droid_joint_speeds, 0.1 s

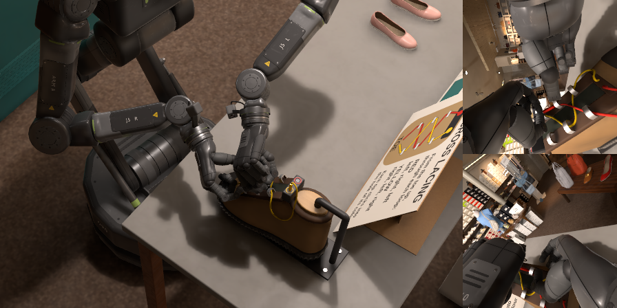R joints 10 27 -41 119 -36 -68 159, 492 -153 148, 87 44 -20, 40 -89 -24, 6, tips 18 32 107, 18 62 108, 6 43 74, -10 40 66, -22 39 59. L joints 92 6 -116 92 8 -42 38, 540 -136 176, 82 2 -57, -7 100 -7, 0, tips 17 -38 106, 19 -51 108, 7 -45 63, -10 -43 56, -22 -41 51. Torso joints 327. Base. Camera 1059 -810 1591, -38 40 -84, 69 72 3

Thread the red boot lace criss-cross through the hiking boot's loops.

[-0.16, 0.15, 0.30, 0.13, 0.38, 0.46, -0.39, 0.94, 0.000, 0.000, 0.000, 0.000, 0.000, 0.000, 0.000, 0.000, 0.000, 0.000, 0.000, 0.000, 0.000, 0.000, 0.000, 0.22, 0.05, -0.02, 0.04, 0.52, 0.22, -0.07, 1.00, 0.000, 0.000, 0.000, 0.000, 0.000, 0.000, 0.000, 0.000, 0.000, 0.000, 0.000, 0.000, 0.000, 0.000, 0.000, 0.001, 0.000, 0.000, 0.00]
